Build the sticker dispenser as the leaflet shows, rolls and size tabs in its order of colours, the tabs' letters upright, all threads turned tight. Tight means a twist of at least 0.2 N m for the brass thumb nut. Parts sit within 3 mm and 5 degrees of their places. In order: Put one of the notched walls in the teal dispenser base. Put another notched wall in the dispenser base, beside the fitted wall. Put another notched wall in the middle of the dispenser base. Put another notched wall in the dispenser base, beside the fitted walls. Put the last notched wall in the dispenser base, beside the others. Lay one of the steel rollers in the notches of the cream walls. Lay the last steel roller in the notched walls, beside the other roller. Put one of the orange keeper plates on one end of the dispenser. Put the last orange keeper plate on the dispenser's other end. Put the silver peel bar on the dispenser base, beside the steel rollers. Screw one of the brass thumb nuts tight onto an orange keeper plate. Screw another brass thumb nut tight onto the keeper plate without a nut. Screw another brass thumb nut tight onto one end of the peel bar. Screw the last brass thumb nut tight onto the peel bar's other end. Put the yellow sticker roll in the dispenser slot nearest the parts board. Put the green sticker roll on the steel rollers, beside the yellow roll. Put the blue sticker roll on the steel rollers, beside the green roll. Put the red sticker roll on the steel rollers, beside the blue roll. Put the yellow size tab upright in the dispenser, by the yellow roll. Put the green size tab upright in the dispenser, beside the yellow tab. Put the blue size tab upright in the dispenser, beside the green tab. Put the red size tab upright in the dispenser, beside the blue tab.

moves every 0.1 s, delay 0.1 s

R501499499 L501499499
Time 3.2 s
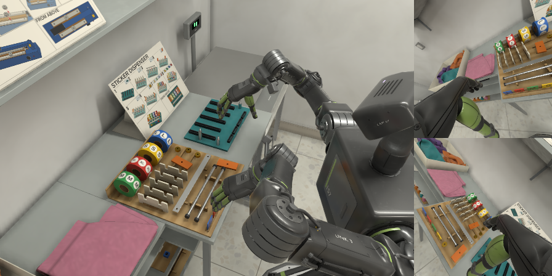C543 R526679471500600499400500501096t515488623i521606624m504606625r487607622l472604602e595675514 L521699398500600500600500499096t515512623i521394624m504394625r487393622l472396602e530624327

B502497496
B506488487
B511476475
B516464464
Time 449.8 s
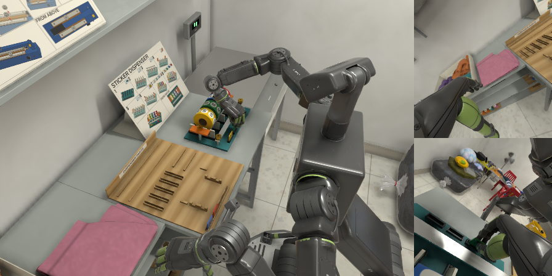C543 R533740532506600500592495461001t515537624i524553625m506553625r490541560l478541555e574674555 L488693345500600500595500469096t515512623i521394624m504394625r487393622l472396602e556691299

R501506501
R500504500
hold
hold
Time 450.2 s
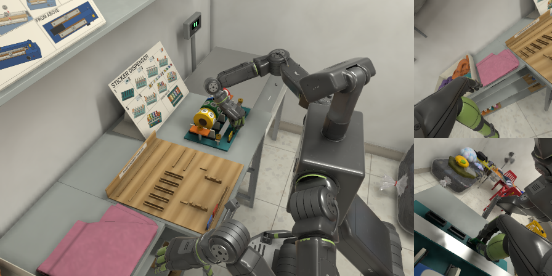C543 R533742532506600500592495461001t515537624i524553625m506553625r490541560l478541555e574674554 L488693345500600500595500469096t515512623i521394624m504394625r487393622l472396602e556691299

hold
R501501501
R501502501t500504499i500498500m500498499
Rt500501500i500499500m500499500
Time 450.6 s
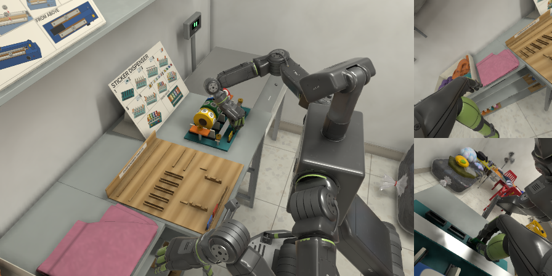C543 R533743532506600500592495461001t515538624i524553625m506553625r490541560l478541555e574675555 L488693345500600500595500469096t515512623i521394624m504394625r487393622l472396602e556691299

Rt500499500i500501500m500501500
Rt500497500i500504500m500504500
Rt500495500i500507500m500506500
Rt500494500i500507500m500507500r500500502l500500502
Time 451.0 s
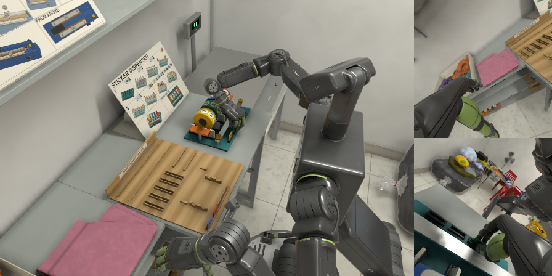C543 R533743532506600500592495461005t514535624i524556626m506555625r490541560l478541555e574675555 L488693345500600500595500469096t515512623i521394624m504394625r487393622l472396602e556691299

Rt501498500l501498503
Rt501497501
R500498500t501496501i500501500m500502500r500500502l501499503
R500489500i500501500r500500502
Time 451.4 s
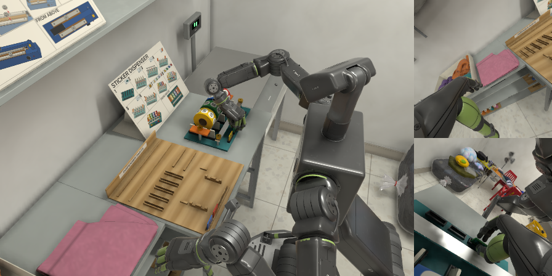C543 R534743532505600500592495461013t515533624i524561626m506562625r490541562l479539558e574675555 L488693345500600500595500469096t515512623i521394624m504394625r487393622l472396602e556691299

R499479496t500496501r500500502
R497477481t500499500r500500502l500500501e494490497
R493480465t500501500e485489493
R490489455500500500500r500499501e479493490
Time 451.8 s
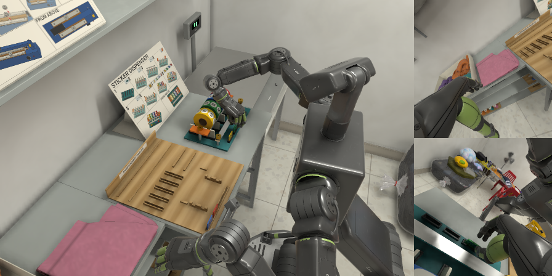C543 R532735527505600500592495461017t515530625i524562626m506563625r490541565l479539559e572671553 L488692345500600500595500469096t515512623i521394624m504394625r487393622l472396602e556691299

R489497452r500499501e474498487
R489500451e474500486
R489500450500500501500e472499483
R489501450e472500481
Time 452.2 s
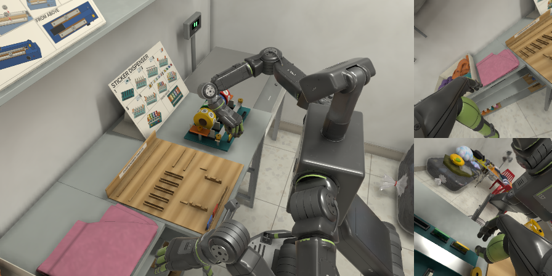C543 R527734505505600501592496461016t515531625i524562626m506563625r490540566l479539560e559670547 L488693345500600500595500469096t515512623i521394624m504394625r487393622l472396602e556691299

R489501451e472501479
R489500451e470501475
R489500451e471501473
R489501451e472501470
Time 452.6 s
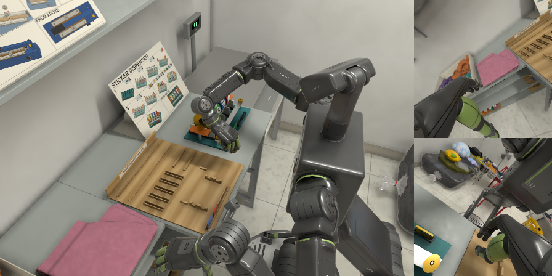C543 R520734480504600501592497461016t515531625i524562626m506563625r490540566l479539560e546670535 L488693344500600500595500469096t515512623i521394624m504394625r487393622l472396602e556691299

R489500451499500501500e473500467
R489499451
R490500452500500501500
R490501452500500501500e479503462
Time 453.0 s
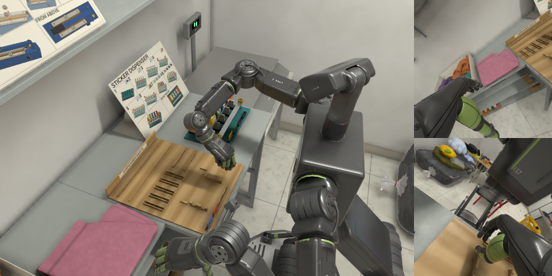C543 R515735461503600501592498461016t515531625i524562626m506563625r490540566l479539560e534672519 L488693344500600500595500469096t515512623i521394624m504394625r487393622l472396602e556691299

R489500451e481502459
R489500451e483502456
R490500451500500501500e486506455
R489500452e488517454
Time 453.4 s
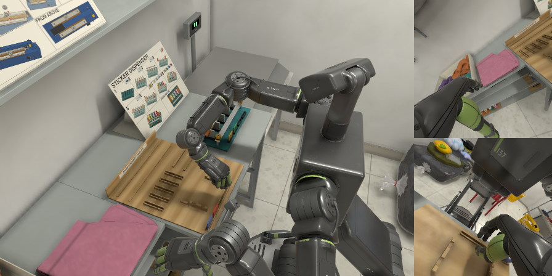C543 R510735438502600502592499461016t515531625i524562626m506563625r490540566l479539560e526673500 L488693345500600500595500469096t515512623i521394624m504394625r487393622l472396602e556691299

R489500452e492525453 Le501499500
R489500453e495524448
R491502456500500501500
R494507469
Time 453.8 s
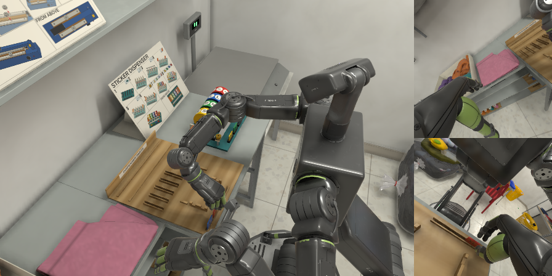C543 R504736414502600502592499461016t515531625i524562626m506563625r490540566l479539560e524682478 L488693345500600500595500469096t515512623i521394624m504394625r487393622l472396602e556691299

R497512485
R499509496
hold
R500499501
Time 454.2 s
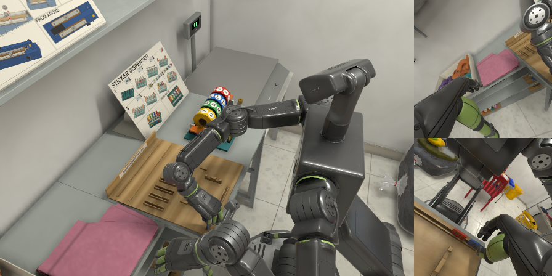C543 R503740410501600502592500461016t515531625i524562626m506563625r490540566l479539560e524684472 L488693345500600500595500469096t515512623i521394624m504394625r487393622l472396602e556691299

hold
hold
hold
hold
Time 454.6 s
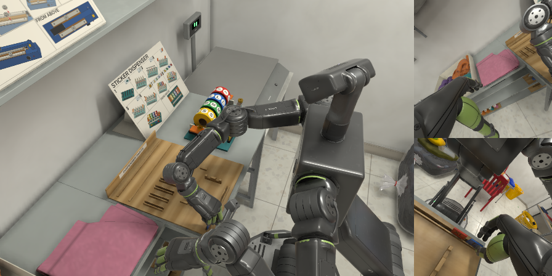C543 R503739410501600502592500461016t515531625i524562626m506563625r490540566l479539560e524684472 L488693345500600500595500469096t515512623i521394624m504394625r487393622l472396602e556691299

hold
hold
R501499502
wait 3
R502504501
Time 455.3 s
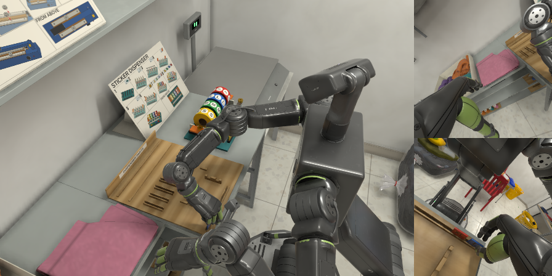C543 R503739410501600502592500461016t515531625i524562626m506563625r490540566l479539560e524684473 L488693345500600500595500469096t515512623i521394624m504394625r487393622l472396602e556691299

R502508501501499501500
R501509501
R501508501
R501504501
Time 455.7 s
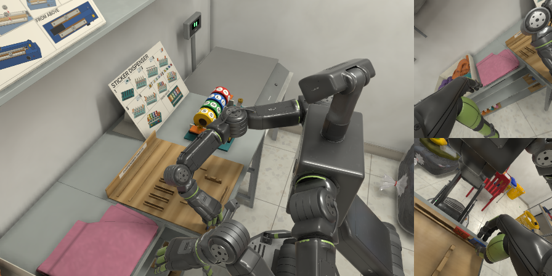C543 R503743410500600503593501462016t515531625i524562626m506563625r490540566l479539560e524686472 L488693345500600500595500469096t515512623i521394624m504394625r487393622l472396602e556691299

hold
Rt500506500i500494500m500495500
hold
Ri500494500m500495500
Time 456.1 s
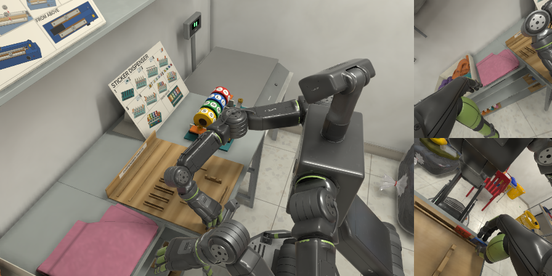C543 R503744411500600503592501462008t515535625i524558626m506559626r490540566l479539560e524687472 L488693345500600500595500469096t515512623i521394624m504394625r487393622l472396602e556691299

Rt500505500i500493500m500494500
Rt499505500i500494500m500495500
Rt499505500m500494500
Rt500504498i499496498m500499499
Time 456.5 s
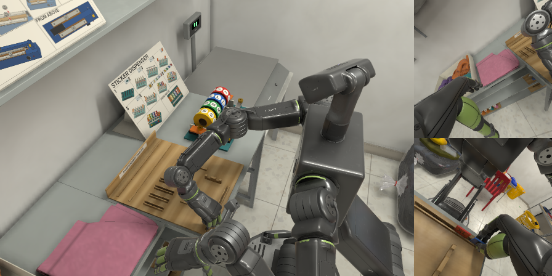C543 R503744410500600503593501462001t515538625i525554627m506554626r490540566l479539560e524686472 L488693345500600500595500469096t515512623i521394624m504394625r487393622l472396602e556691299

Rt501506497i498496498m500499498r500500497l500501498
Rt501507497l501500497
Rr500500497l501500497
R501497501t501505498r500500497l501500498
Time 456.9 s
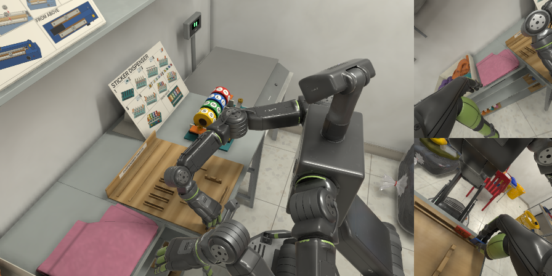C543 R503744410500600503592501462001t515538624i524554626m506555625r490540563l479539557e524687472 L488693345500600500595500469096t515512623i521394624m504394625r487393622l472396602e556691299

R501487501
R501475502r500501498l500501498
R503464506e498479507
R505460513
